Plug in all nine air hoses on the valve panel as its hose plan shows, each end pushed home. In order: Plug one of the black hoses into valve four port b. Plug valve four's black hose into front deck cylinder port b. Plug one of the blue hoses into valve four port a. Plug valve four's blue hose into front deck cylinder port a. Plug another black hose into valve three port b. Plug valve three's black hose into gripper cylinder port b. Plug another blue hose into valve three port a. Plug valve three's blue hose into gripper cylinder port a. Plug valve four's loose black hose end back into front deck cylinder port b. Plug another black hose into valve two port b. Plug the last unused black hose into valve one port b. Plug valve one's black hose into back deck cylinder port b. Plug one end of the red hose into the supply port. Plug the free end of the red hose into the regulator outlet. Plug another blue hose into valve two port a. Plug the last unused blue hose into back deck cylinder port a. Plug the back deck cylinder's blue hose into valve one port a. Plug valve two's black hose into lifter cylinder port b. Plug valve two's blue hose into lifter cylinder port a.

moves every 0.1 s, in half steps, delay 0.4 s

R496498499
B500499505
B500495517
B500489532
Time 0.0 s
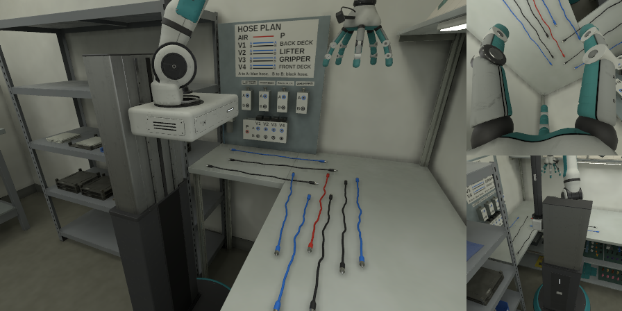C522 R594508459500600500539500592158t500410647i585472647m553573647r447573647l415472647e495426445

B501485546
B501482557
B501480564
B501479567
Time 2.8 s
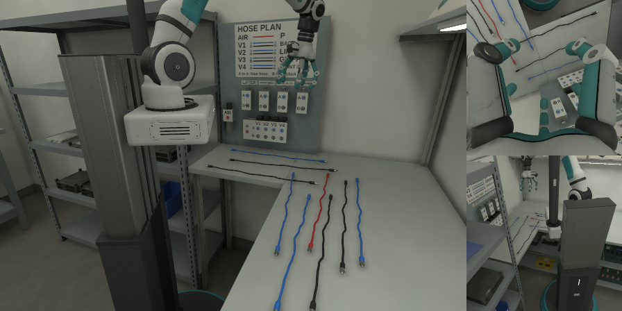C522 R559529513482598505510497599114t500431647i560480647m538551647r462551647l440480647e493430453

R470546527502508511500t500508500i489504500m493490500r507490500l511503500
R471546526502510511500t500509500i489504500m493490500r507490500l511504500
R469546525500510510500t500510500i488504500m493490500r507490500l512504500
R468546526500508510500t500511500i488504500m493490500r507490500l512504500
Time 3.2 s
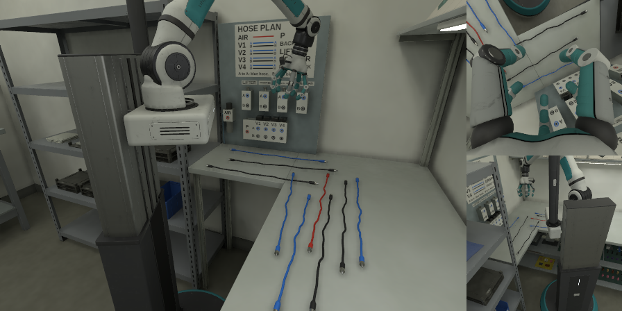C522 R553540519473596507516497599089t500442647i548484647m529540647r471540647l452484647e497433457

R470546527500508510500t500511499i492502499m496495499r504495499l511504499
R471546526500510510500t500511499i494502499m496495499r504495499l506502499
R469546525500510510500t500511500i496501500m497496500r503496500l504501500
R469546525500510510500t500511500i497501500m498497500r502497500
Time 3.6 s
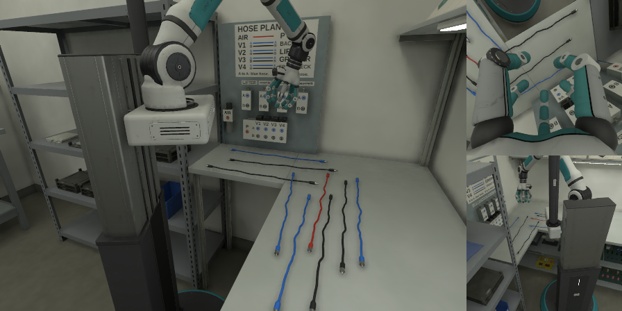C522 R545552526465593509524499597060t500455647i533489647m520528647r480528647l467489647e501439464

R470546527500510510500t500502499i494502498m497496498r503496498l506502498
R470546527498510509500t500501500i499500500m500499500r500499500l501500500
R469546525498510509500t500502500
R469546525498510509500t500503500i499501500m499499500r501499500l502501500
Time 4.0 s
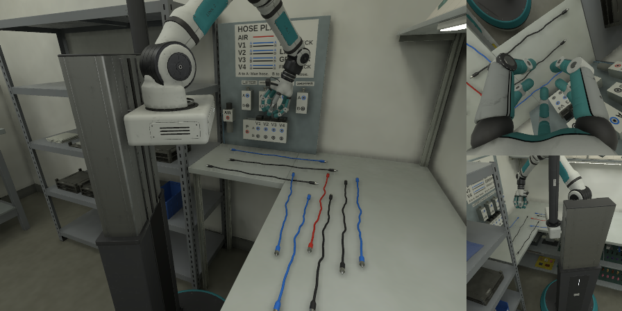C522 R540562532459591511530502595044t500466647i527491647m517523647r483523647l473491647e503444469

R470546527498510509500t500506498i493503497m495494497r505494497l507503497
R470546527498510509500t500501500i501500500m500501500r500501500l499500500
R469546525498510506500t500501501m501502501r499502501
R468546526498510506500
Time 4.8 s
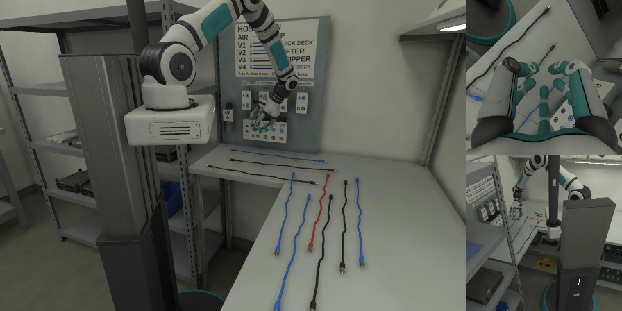C522 R525585545449585515544511589037t500473647i525492646m515521646r485521646l475492646e508460482

R474538521499508504500
R481528516500506503500
R487518510500504503500
R489512504499504502500
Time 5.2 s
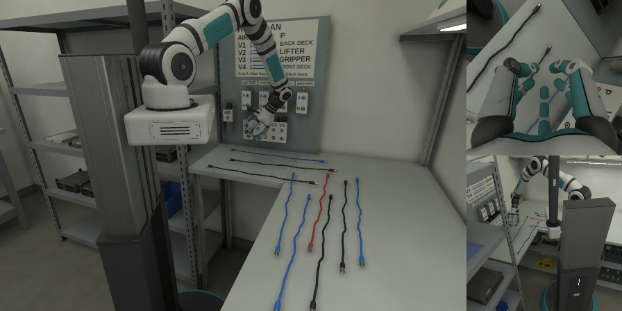C522 R519595552445582516550517585037t500473647i526492647m516522647r484522647l475492646e508469488

R493504502
R494500501
hold
hold
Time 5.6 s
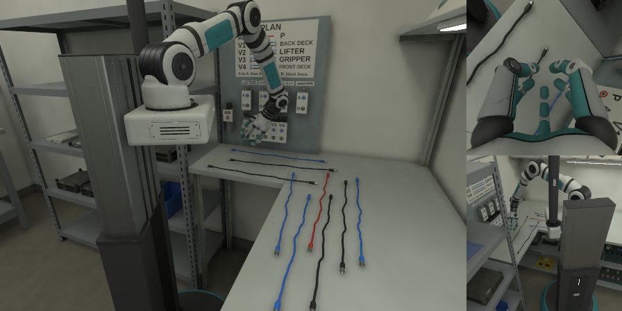C522 R516601555444581517553519583037t500473647i526492647m516522647r484522647l475492646e508473491

hold
hold
hold
R495496496
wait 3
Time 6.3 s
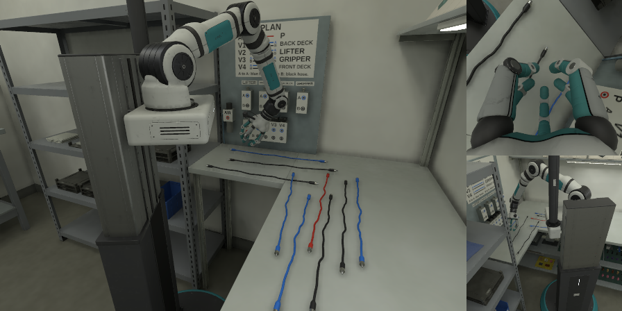C522 R515601555444581518553519583037t500473647i526492647m516522647r484522647l475492646e508473491

R487510500t500501500i499500500m500499500r500499500l501500500
R475524504500500497500t500505498i494502498m497495498r503495498l505502498
R461538509t500502500i499500500m499499500r501499500l501500500
R453550513498500496500t500502499i498501499m499498499r501498499l502501499
R446558515498498493500t500504499i495502498m497496498r503496498l505501498
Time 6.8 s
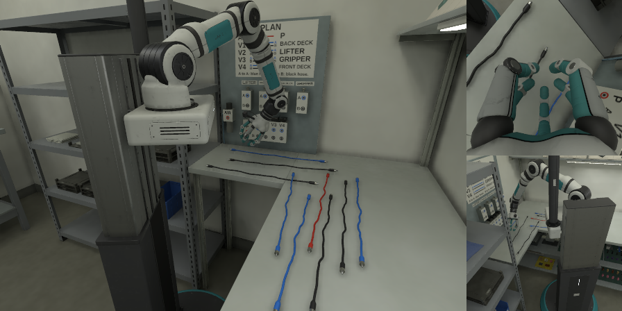C522 R515601555444581518553518583037t500473647i526492647m516522647r484522647l475492646e508473491

R446560515499498492500t500499501i500500501m500501501r500501501l500500501
R457552511
R469540505501500496500t500497501l497499502
R482530501t500499500
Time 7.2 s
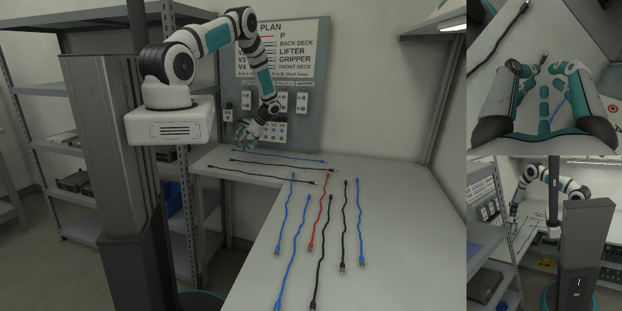C522 R506611557446583516553518583031t500476646i523493646m514519646r486519646l477493646e504479497

R490522500
R496516499
R497508500t500502500i498501500m499498500r501498500l502501500
R498506499t500502499i496501498m498497498r502497498l503501498
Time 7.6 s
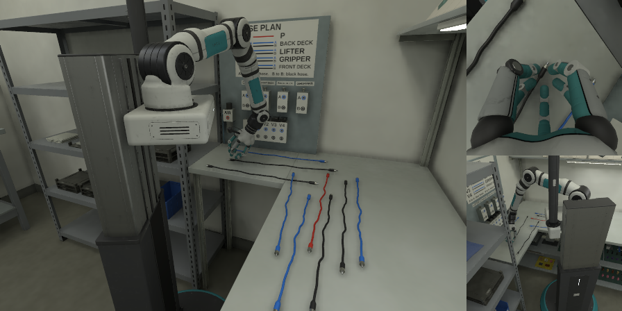C522 R498622560449585515553517583033t500475647i523493647m514520647r486520647l477493647e500485501

R501504496t500505498i492502497m495493497r505493497l508502497
R504504495t500502500i497501500m499498500r501498500l502501500
R504502498t500505501i498501501m499498501r501498501l502501501
R502502497t500502502i498501502m499498502r501498502l501501502
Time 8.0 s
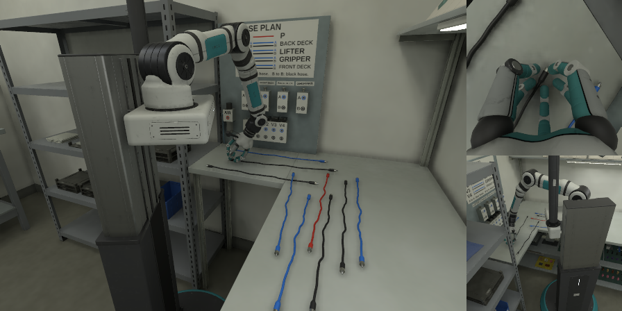C522 R497626560449585515553516583032t500476647i522493647m514520647r486520647l477493647e500487502

R502500497t500504500i496501500l502501501
Rt500505500i496501500m497496500r502497501l503501501
Rt500503499i497501499m498498499r500498500l501501500
Rt500505498i493502497m496494496r503494497l506503497
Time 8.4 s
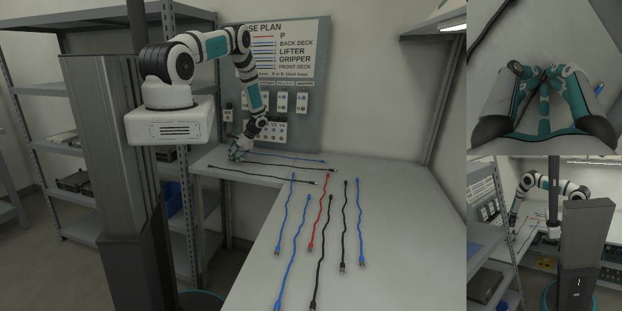C522 R498627560449585515553516583023t500480647i518494646m512516646r489515646l482494646e501488502

Rt500506497i491503495m494492495r505492495l508504495
Rt500506497
Rt500503499i496502498m497496498r503494497l505503497
Rt500502499
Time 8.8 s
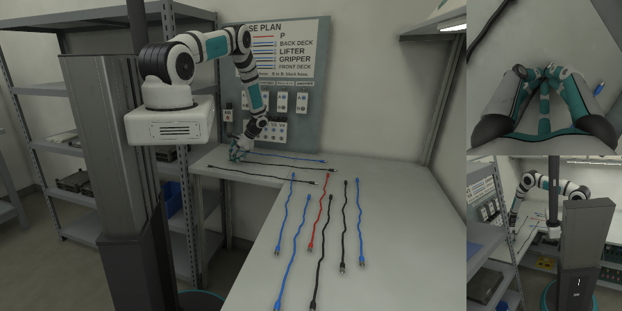C522 R498627560450585515553516583014t500485646i514495646m509513646r492513647l485494646e501488501

hold
Rt500498501i504499502m502502502r498500501l498501501
Ri503499502m502503502
Rt500501499i498501499m499498499r501496498l503503498
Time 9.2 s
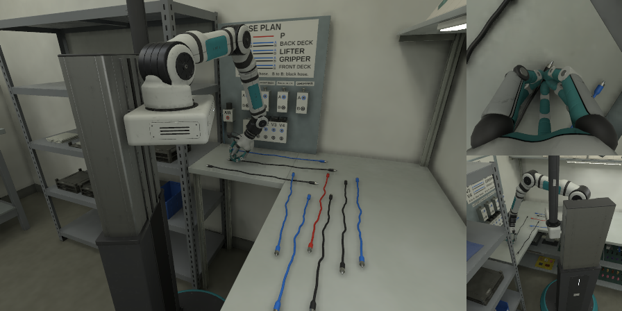C522 R498627560449585516553516583008t500488645i510497644m506509644r493511645l487494645e501488501

Rt500505498i493502496m496494496r505492495l508505496
Ri492503496r505492495
Rt500503499i495502498m497496498r503494497l505504497
hold
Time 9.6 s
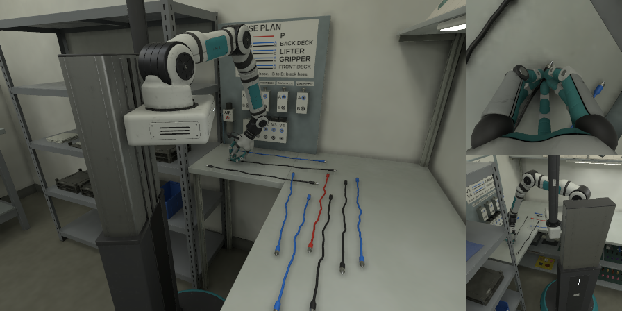C522 R498627560449585515553516583011t500486646i513496646m508511646r492512647l486493646e501488502

Rm497496498l505503497
Rt500503499
Rr503493497
R500494497
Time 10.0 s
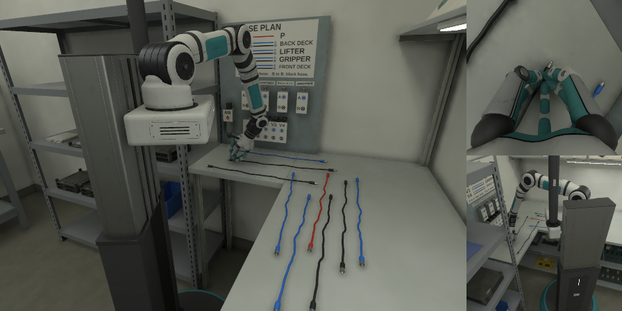C522 R498627560449585516553516583007t500489645i510497645m506509645r494511646l488494646e501488501

R500490497i495502497r503493496
R502484497t500498501i502499501m501502501r499500500l500502501
R504474495l500503501
R506462495m501501501r499499501l501504501
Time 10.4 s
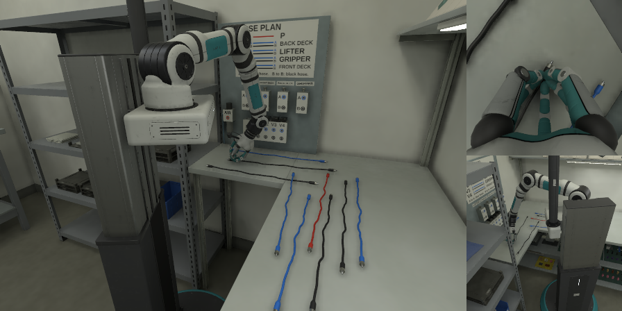C522 R498627560449585516553516583007t500489645i510497645m506509645r494511646l488494646e501488501

R509450494
R510444493
R509448494r499496498l503504498
R508460496r499495498
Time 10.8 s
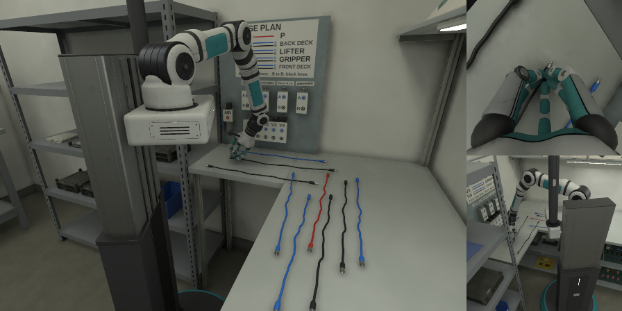C522 R500622559450585516553516583011t500487646i512496646m507511646r492513647l486494647e501484500

R504476498
R500488497r499494498
Rl503504498
hold
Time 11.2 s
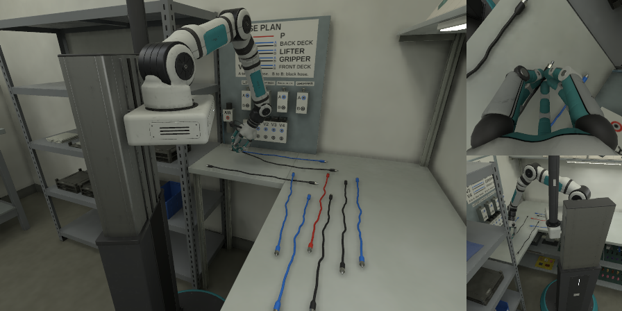C522 R502611558450585516553516583011t500487646i512496646m508510646r493513648l487495648e501475497

Rr499493497l504504497
hold
R500498497
R505496496499506502500r499493497
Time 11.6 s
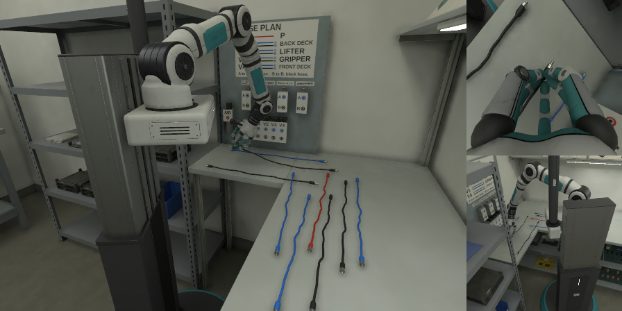C522 R502610558450585516553516583011t500487646i512496646m508510646r492513647l487495648e501475497

R512496497498514503500
R521494496495520504500r499492497l504505497
R526492495492526507500
R529490494492532507500i499500500
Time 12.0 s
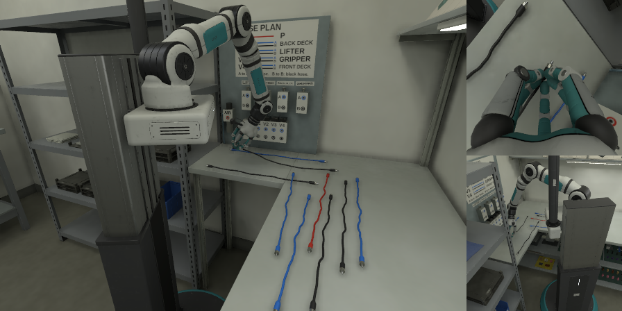C522 R503610558449585516554517582010t500487646i513496646m508510646r493512647l487495647e502475496

R532492494492534507500i499501500
R532492494493534510500i499501501
R533492492493534510500r499492497l505506497
R532490494491534508500r499491497
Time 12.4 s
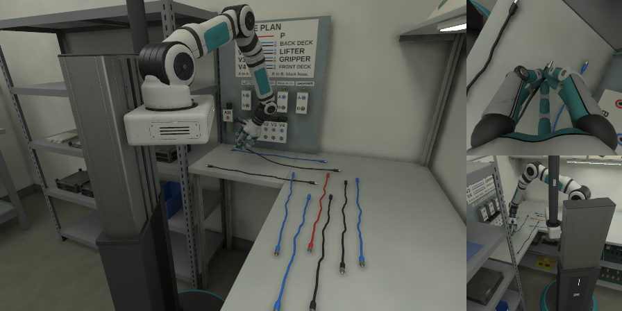C522 R508609558449584521566523571010t500487646i513496646m508510646r493512647l487495647e504475495

R532490494493532510500
R532492494493532510500
R533492492493534510500r498491497
R535490493493534510500i500500499
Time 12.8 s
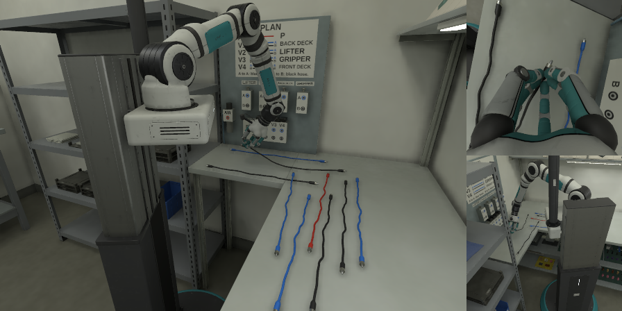C522 R517607557450582530582533547010t500487646i512496647m508510646r493511647l487495647e509474491

R535492493493534512500l506507496
R532492494493532512500
R533492492493532512500
R535490493494532511500i499500499
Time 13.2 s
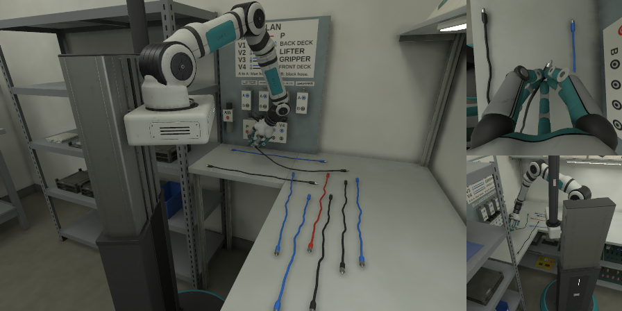C522 R524606557452580537588541526010t500487646i512496648m508510646r493511647l487495647e512474488

R535490493495534514500r498491497
R534490495495534514500l507508495
R535492496495532514500
R535492496495532514500r498491496
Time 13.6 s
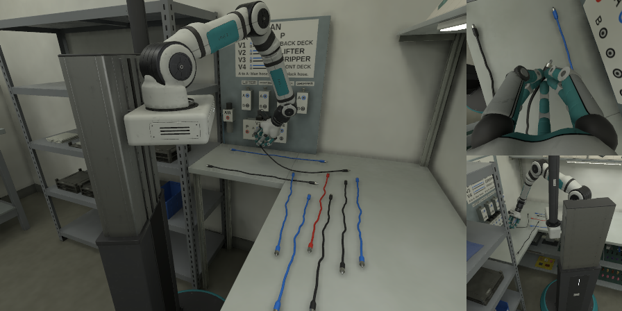C522 R533604556455577545586551498010t500487646i512496647m508510646r493511647l487495647e516474484

R535492493495532514500
R535492496496532515500
R536492499496532515500
R537494497496532515500l507509495
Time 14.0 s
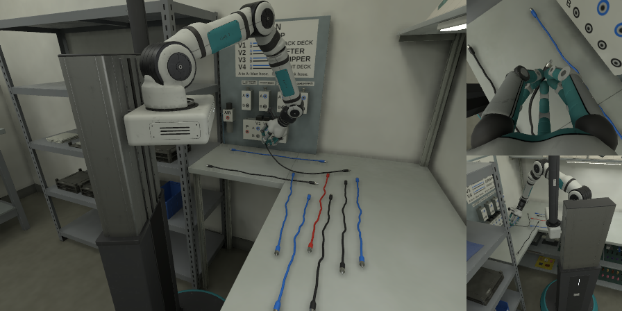C522 R541603556459575552576559474010t500487646i512496646m508510646r493511647l487495647e519475481

R537494500498532516500
R536498505501532516500
R536502512502530514500i499500500l508509495
R526514532504518508500
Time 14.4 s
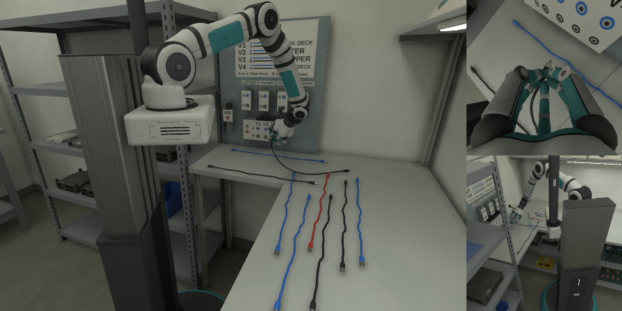C522 R550601556465572559560566455010t500487646i512496646m508510646r493511646l487495647e522476479

R513526550506506499500
R503524550506500495500r497490497
R500516537505498494500
R500506523i499501500l508509494
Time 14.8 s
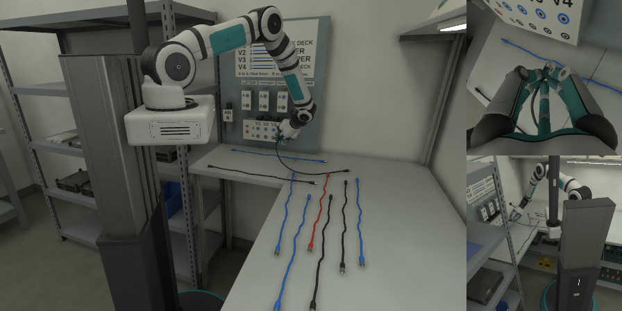C522 R558603560470568567542572445010t500487646i512496646m508510646r493511646l487496647e524482478

R500500513
R501498506
hold
R498498499
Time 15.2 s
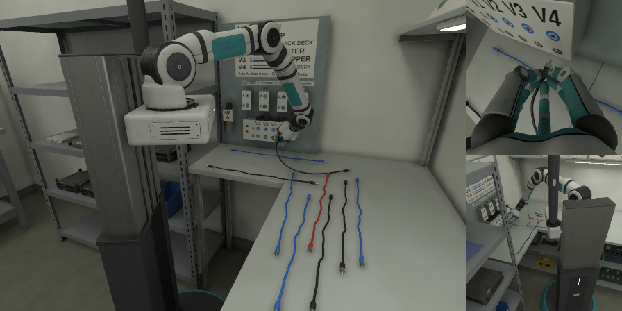C522 R559607569471567568545572448010t500487646i512496647m508510647r493511647l487496647e524489482

Rr496490496l509509493
hold
Ri500500499
hold
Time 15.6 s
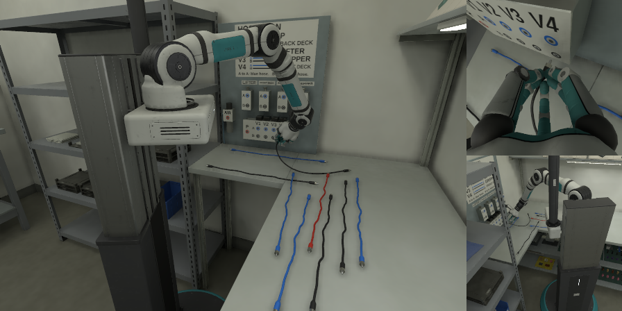C522 R559607571472567569545572448010t500487646i512496647m508510647r493511647l487496647e524490483

R498496499
R502494504497504500500
R506494509494510501500
R504496508494508501500i499500500
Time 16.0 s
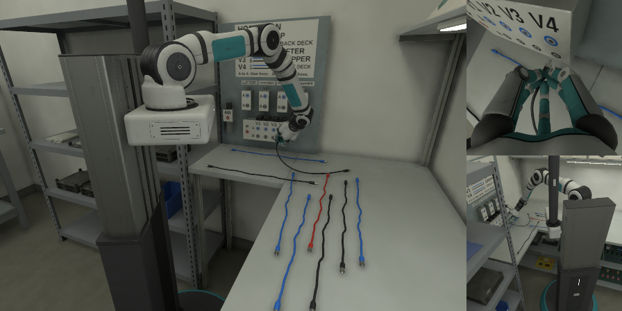C522 R559608571472567569545572448010t500487646i512496647m508510647r493511646l487496647e524490483

R500498503
R500498503
R500498503r495490497
R499496504
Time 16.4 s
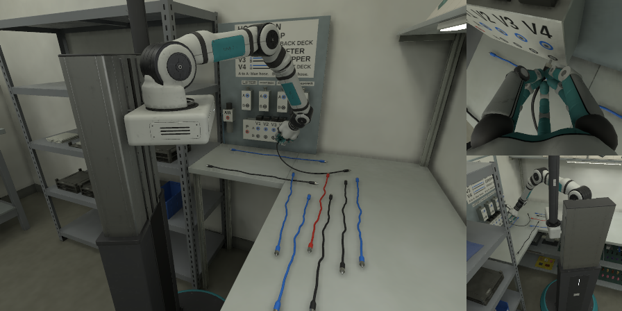C522 R561607572474569568542571444010t500487646i513496646m508510647r493511646l487496647e523490484

R499496504503502500500r495489497
R498496503514508495500l510509493
R497498498523514490500
R496498495525518486500r497489496
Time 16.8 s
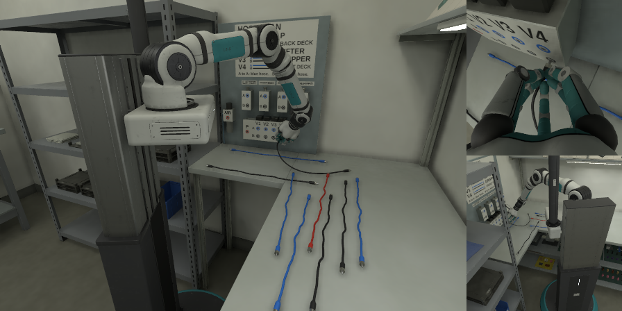C522 R561607573474569567542571443010t500487646i512496646m508510647r492511647l487496647e523491484

R498498496528520486500l512508492
R498498496528520486500
R498498496528520486500r498489496
R497498498529520484500l513508492
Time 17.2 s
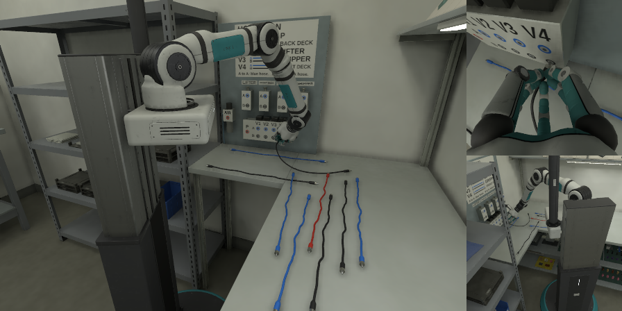C522 R561607573482562576541575449010t500487646i512496647m508511647r491511647l486496647e523489483

R498498499529520484500
R500498500528520486500
R500498500525518486500l513508492
R502496501517512490500r498489496l514508492
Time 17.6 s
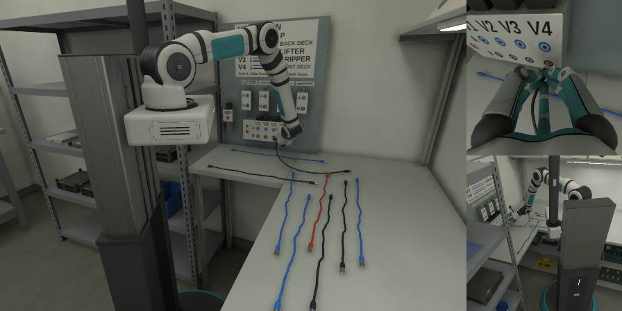C522 R561607573500546589542581458010t500487646i512496647m508511647r491511647l486496647e523489484

hold
R502494504504502498500
Rr498489495l514508491
hold
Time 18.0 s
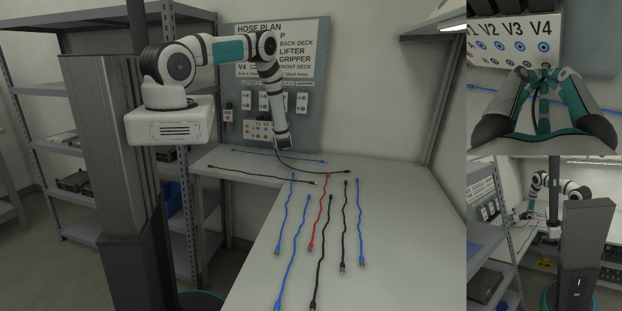C522 R560607572515529595545583467010t500487646i512496647m508511647r492510647l486496647e522495486

hold
R506492509l514508491
R508492513r497489496
R508490516
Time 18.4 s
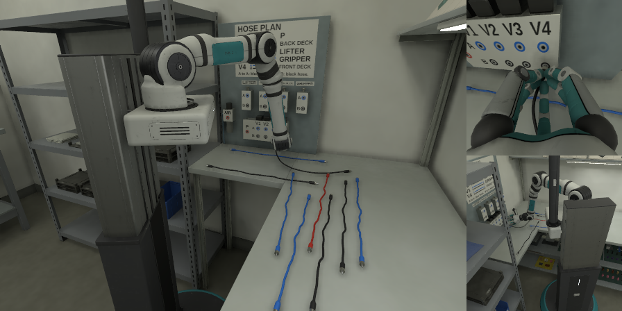C522 R560607572516527595545583468010t500487646i512496647m508511647r493510647l487496647e522496486

R510490520r497489497
R510488523
R510488523r496489497
R508488519l514508492
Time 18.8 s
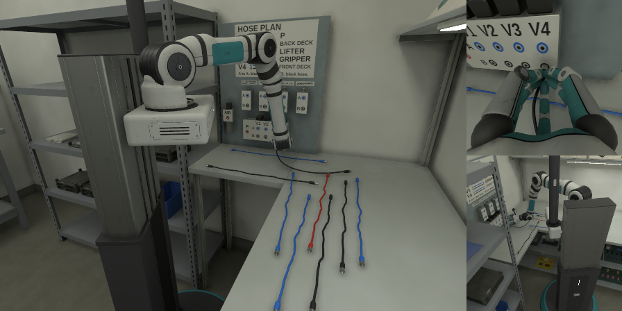C522 R561607573516528595545583468009t500487646i512496647m508510647r493510646l488496646e522496486

hold
Rr496489497
hold
hold
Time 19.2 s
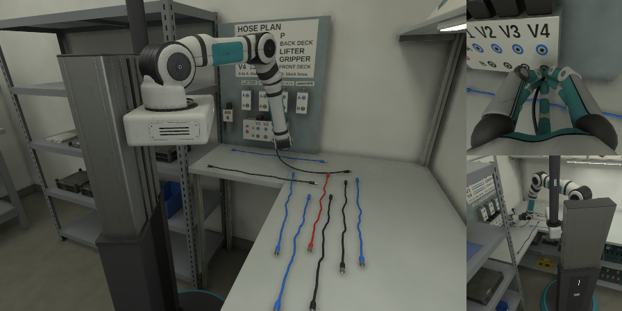C522 R561607574516528595545583468009t500487646i512496647m508510647r493510646l487496646e521496487

R506490512
R502492507r495489497
R499496502
R498496496
R496496495
R495496494
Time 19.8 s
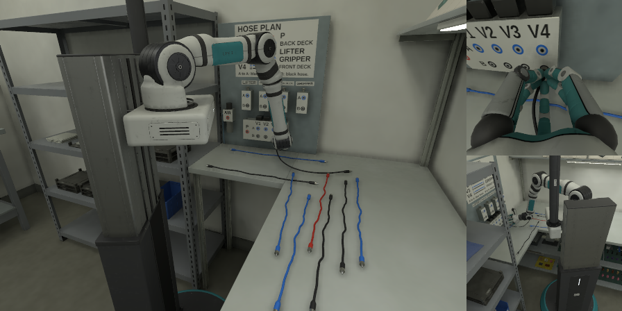C522 R561607574516528595545583468009t500487646i512496647m508510647r493510646l488496647e521496487

R496496495r494490497
R498496496
Rr493490497
hold
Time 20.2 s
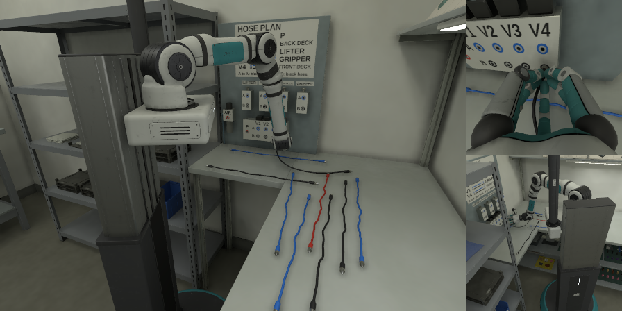C522 R561607573516527595546583469009t500487646i512496647m508510647r494510646l488496647e522496487

Rt500498500i502500500m501502500r492492497l512507491
R500496497t500495500i505498500m503504500r489495497l508506491
R503494500t500492500i508497500m505507500r486499498l503504492
R503492500t500490500i510497500m506509500r483503498l498502492
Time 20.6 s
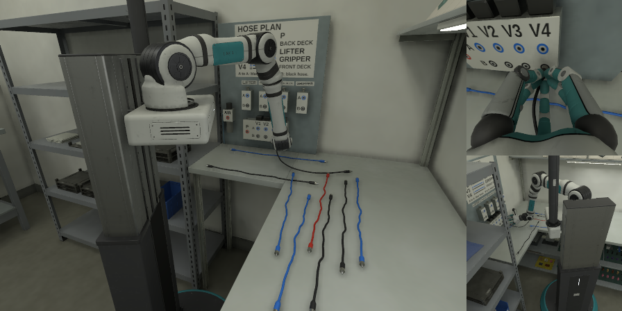C522 R561607573516527595546583469009t500487646i512496647m508510647r494510647l488496647e522496486

R502492497t500489500i511496500m507510500r481508498l495500493
R501494496t500490500i510497500m506509500r482510499l492499496
R500494497r487511500l488495504
R501492498r498508502l489494507
R502492497r507504502
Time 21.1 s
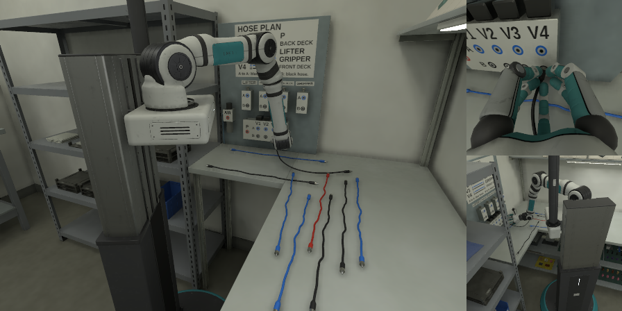C522 R562607573517526595546583469022t500479646i519494646m512516646r488513645l484496644e522496486

R502492497r510501502
R502492497r508500501
Rl499500501
hold
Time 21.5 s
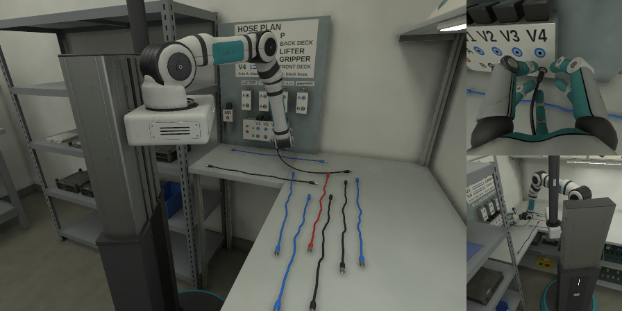C522 R563605573516527595546583469049t500469646i528491646m518525646r472524645l473492644e522495486

hold
R502486481499502502500
R505474464498504503500
R512464447492508507500
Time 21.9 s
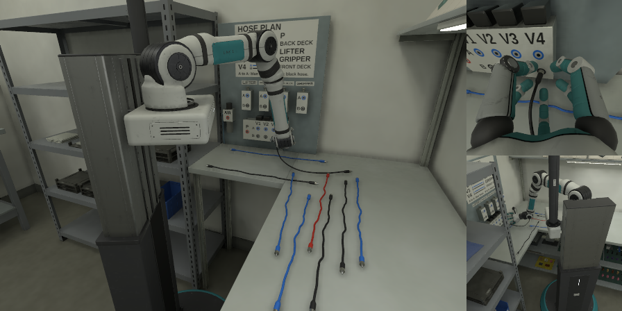C522 R563605573516527595546583469045t500469646i529491646m518525646r481525646l471491646e522495485

R521458436486510512500
R531456431479512514500
R539460431474512515500
R543462432472512514500
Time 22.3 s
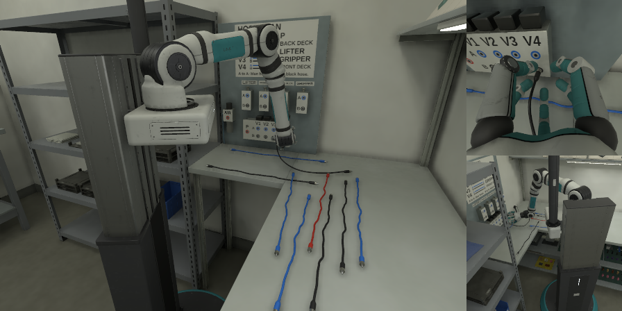C522 R564601567518529594543584466045t500469646i529491646m518525646r482525646l471491647e523491484

R545464433470514513500
R545464436470518510500
R544466441471518509500
R543470442471518506500
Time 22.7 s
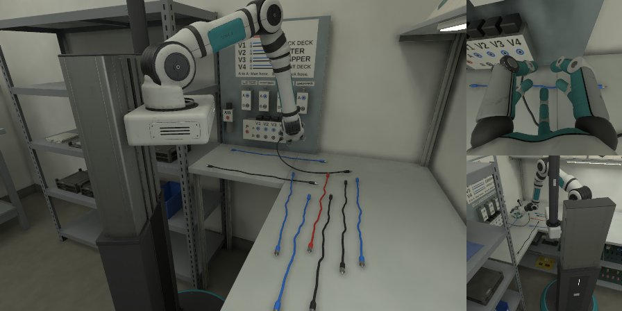C522 R574592551523548584529579446045t500469646i529491646m518525646r482525646l471491647e523470473

R545472443470520503500
R544476448472522501500
R541482451473522500500
R539490454472522497500
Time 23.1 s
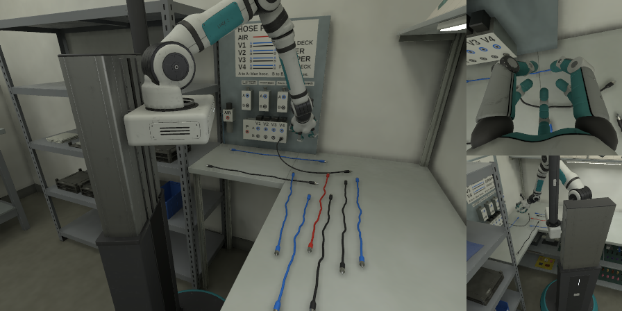C522 R585586537530567568516567427045t500469646i529491646m518525646r482525646l471491647e520457466

R538496459474522495500t500501500i499500500m499499500l502500500
R536506465472522494500t500503500i497501500m498497500r502497500l503501500
R533520472473522493500t500503499i496501499m497497499r502497499l505501499
R530540483473520493500t500501500i499500500m500499500r500500501l501500500
